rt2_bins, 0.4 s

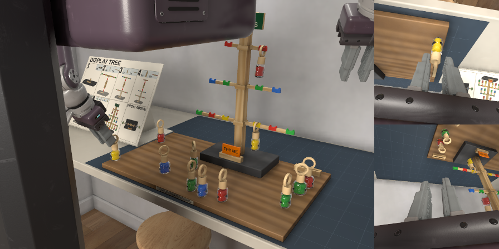R 357 -283 327, 43 26 -86, -49 87 2, 21. L 249 320 88, 50 -2 -86, 4 100 0, 23. Base. Camera -295 -415 432, 74 59 -32, 62 -78 -1

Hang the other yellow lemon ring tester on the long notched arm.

0 128 128 128 128 128 128 197 128 128 125 128 128 129 191 128 128 128
